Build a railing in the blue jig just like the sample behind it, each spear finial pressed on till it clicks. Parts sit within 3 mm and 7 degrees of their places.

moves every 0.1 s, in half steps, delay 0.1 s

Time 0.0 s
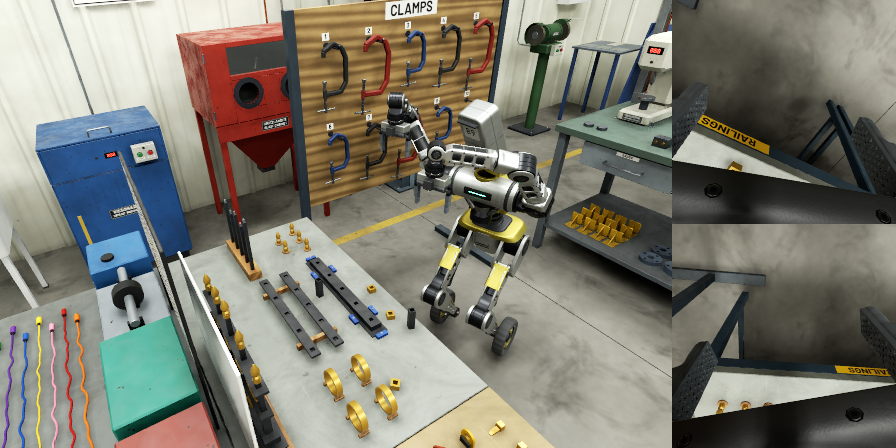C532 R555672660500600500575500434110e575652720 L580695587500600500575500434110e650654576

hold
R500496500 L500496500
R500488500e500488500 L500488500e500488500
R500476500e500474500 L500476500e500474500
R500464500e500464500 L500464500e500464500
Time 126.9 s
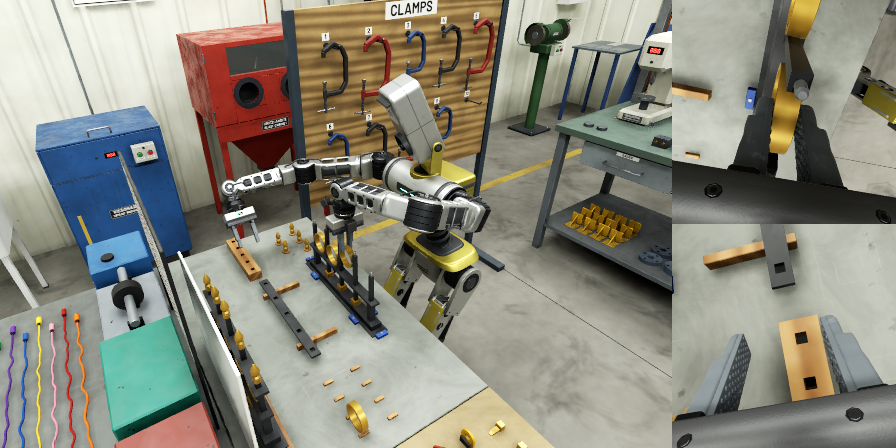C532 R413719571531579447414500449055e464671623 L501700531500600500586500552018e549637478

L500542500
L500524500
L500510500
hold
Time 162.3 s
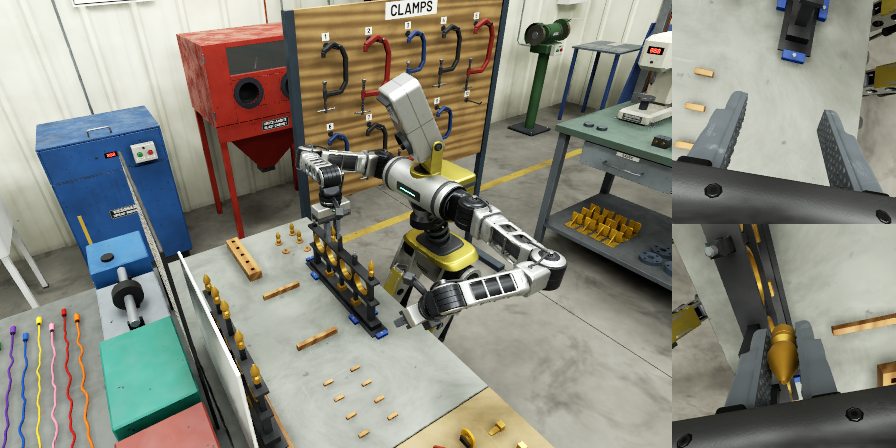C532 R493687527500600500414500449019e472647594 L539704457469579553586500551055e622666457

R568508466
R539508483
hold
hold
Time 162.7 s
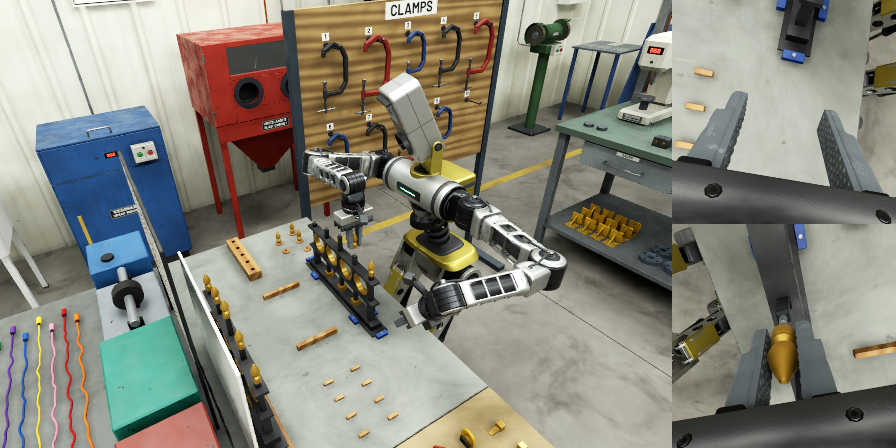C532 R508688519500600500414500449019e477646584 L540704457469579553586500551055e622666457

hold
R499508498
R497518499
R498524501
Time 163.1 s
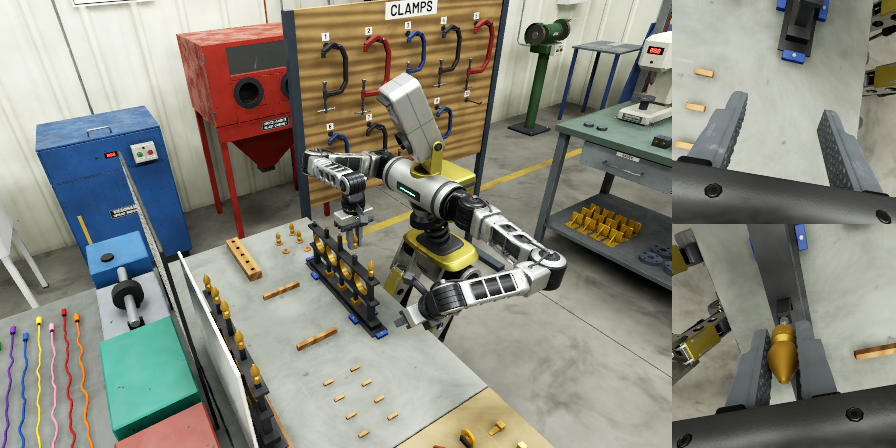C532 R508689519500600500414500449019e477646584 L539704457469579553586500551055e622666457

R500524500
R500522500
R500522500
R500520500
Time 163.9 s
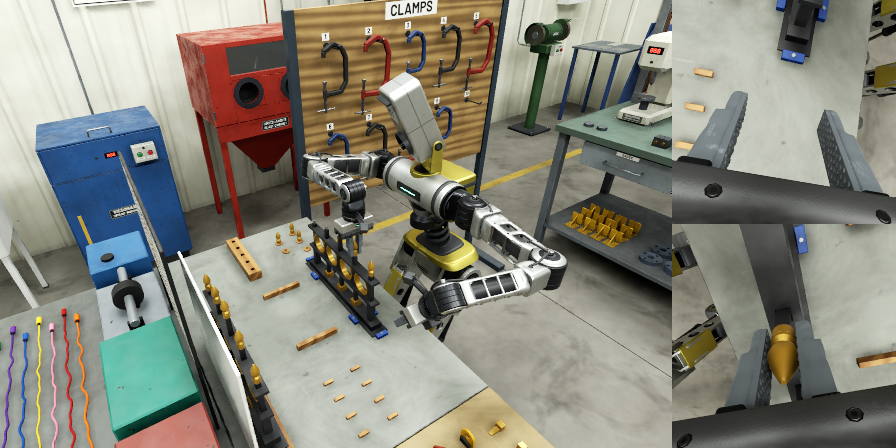C532 R508695519500600499414500449019e476649584 L540704457469579553586500551055e622666457

R500500500
R500492500
R500484500
R500484500
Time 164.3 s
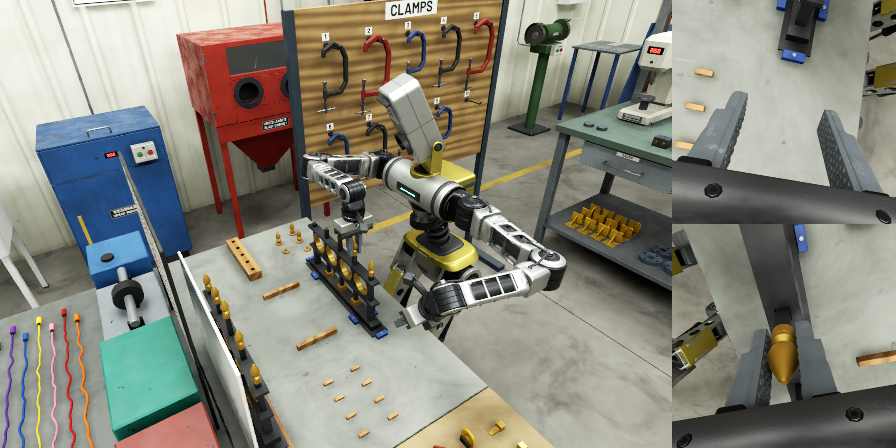C532 R507694519500600500414500449019e476649584 L539704457469579553586500551055e622666457

hold
hold
hold
R501506502
R501512502
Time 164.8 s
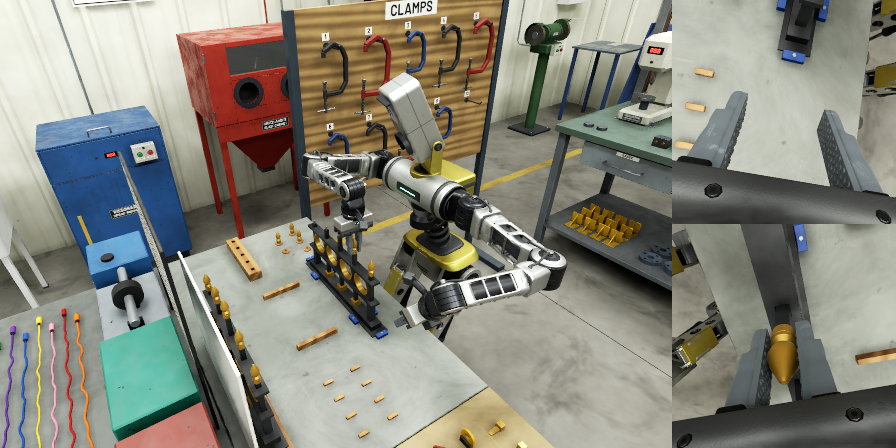C532 R507693519500600500414500449019e477648584 L539704457469579553586500551055e622666457

R500508500
hold
hold
R500500500500500500526
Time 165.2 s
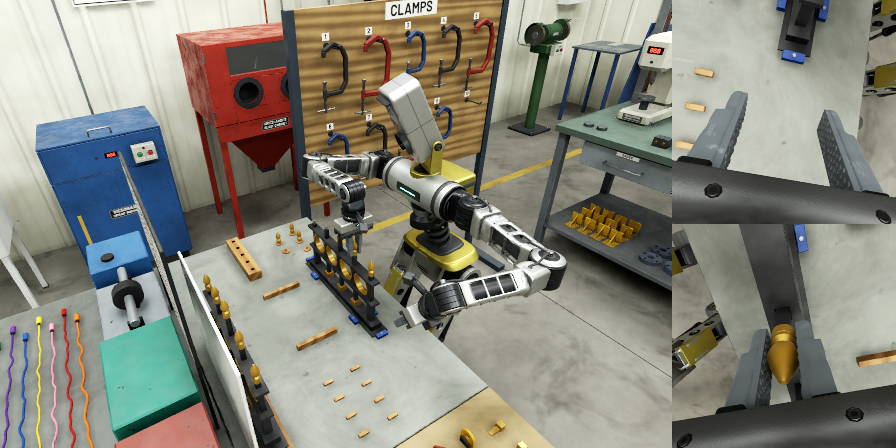C532 R507695519500600500414500449019e476649584 L539704457469579553586500551055e622666457

hold
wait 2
R500500500
hold
hold
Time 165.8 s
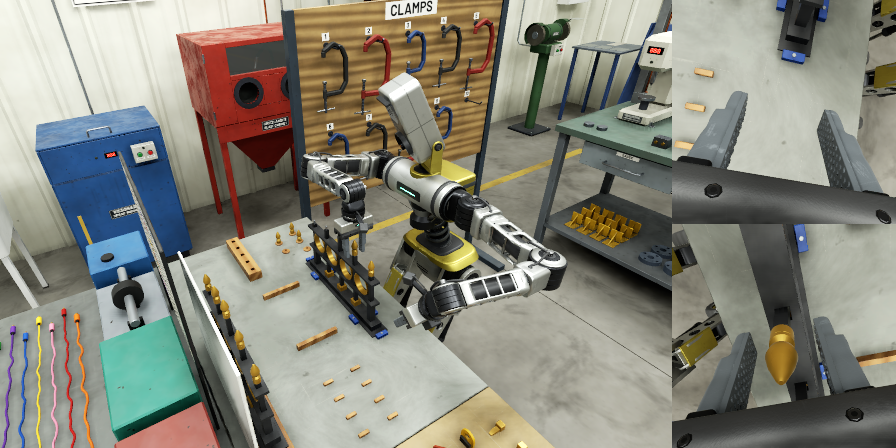C532 R507695519500600500414500449045e476649584 L539704457469579553586500551055e622666457

R496484506
R489468519
R474470546
R459482571
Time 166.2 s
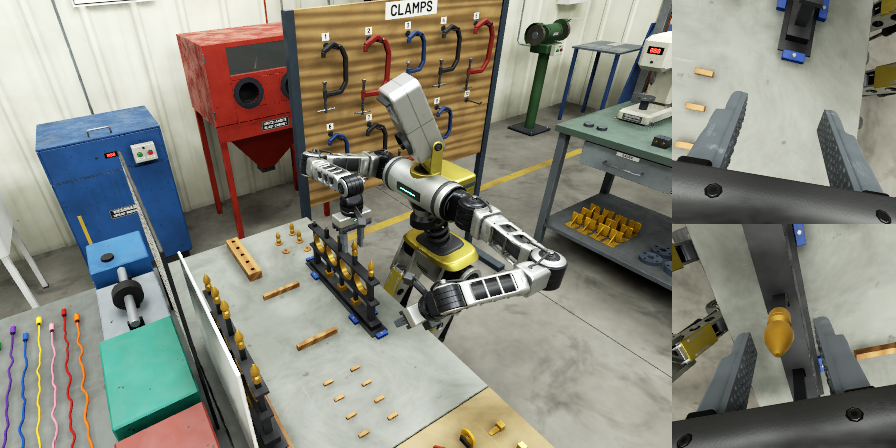C532 R506690522500600500414500449045e476647586 L540704457469579553586500551055e622666457

R449490587
R447494591
R447498591
R448500593
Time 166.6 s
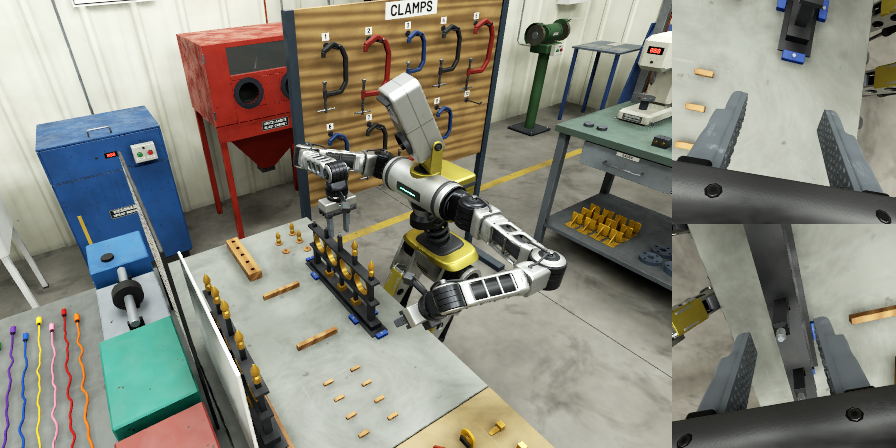C532 R494688541500600499414500449045e468648604 L539704457469579553586500551055e622666457

R448502593
R447506591
R447510591e508514601
R447514591
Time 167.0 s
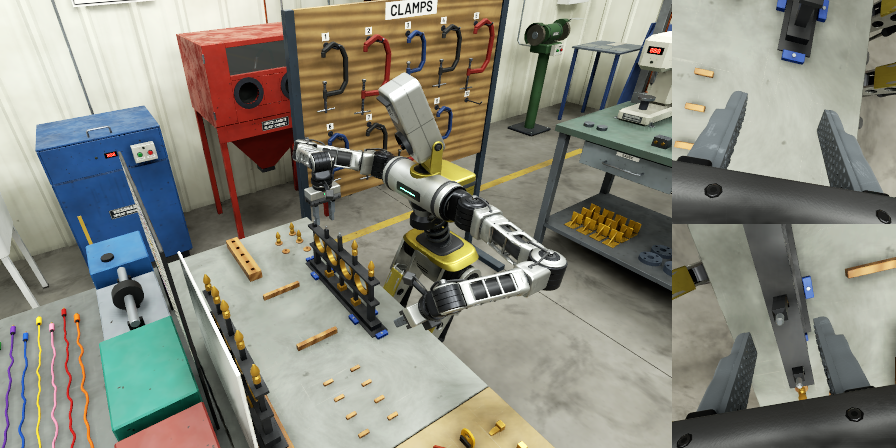C532 R482689561500600499414500449045e465652627 L539704457469579553586500551055e622666457

R449518590
R449526587
R450536585
R454546583
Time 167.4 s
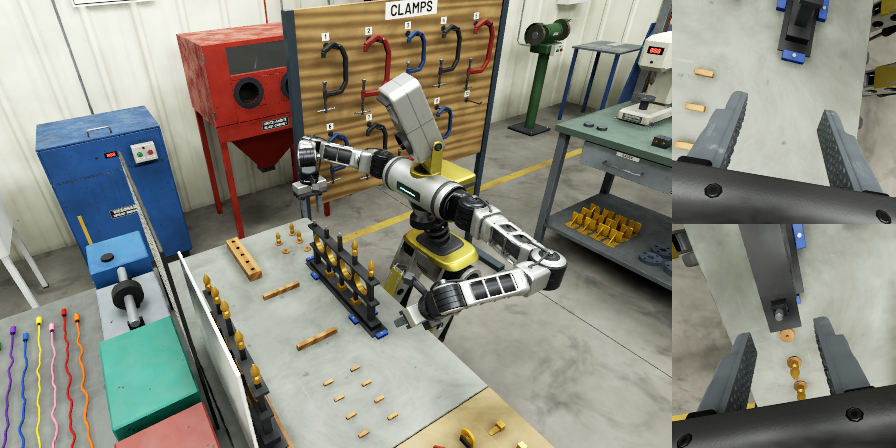C532 R470694581500600499414500449045e470657648 L539704457469579553586500551055e622666457

R458556577
R461566570
R466576566
R471580563
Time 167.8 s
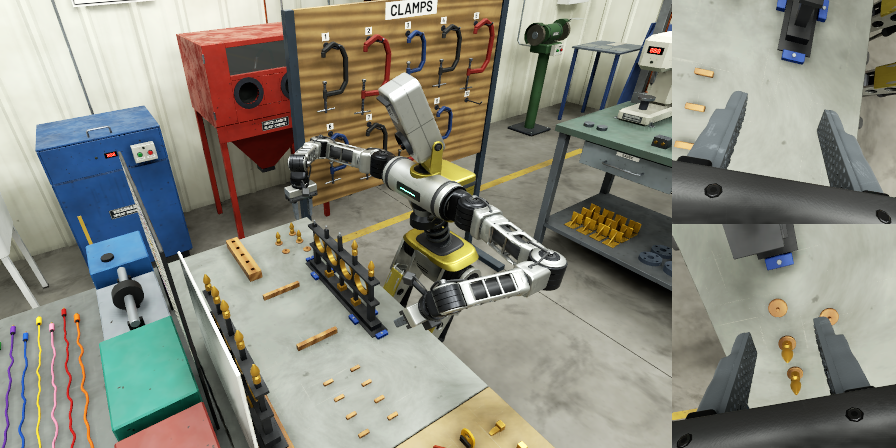C532 R461707597501600500414500449045e478664665 L539704457469579553586500551055e622666457

R476580563
R478580564
R479580566
R481576565
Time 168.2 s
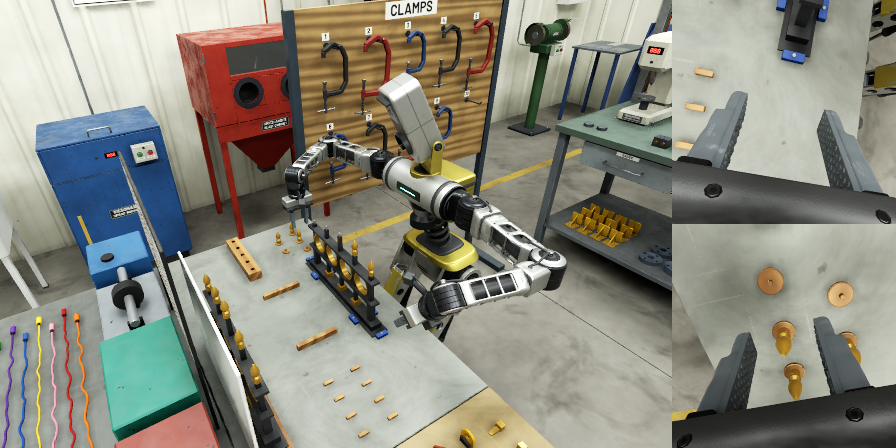C532 R456725612501600500414500449045e487668675 L539704457469579553586500551055e622666457

R485566559
R490554547
R495530527
R498508510
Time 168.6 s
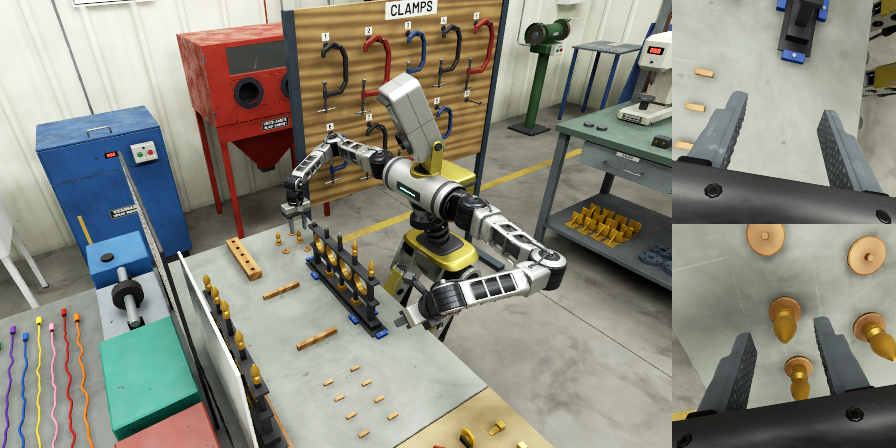C532 R452739623501600500414500449045e493668680 L539704457469579553586500551055e622666457

hold
hold
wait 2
R500500496
hold
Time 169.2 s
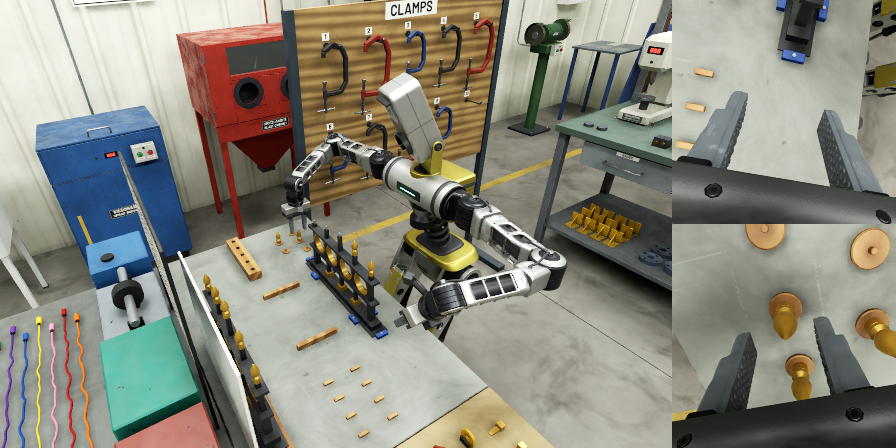C532 R452739624500600500414500449045e493668681 L539704457469579553586500551055e622666457

hold
hold
R500528500
R500554500
R499554503
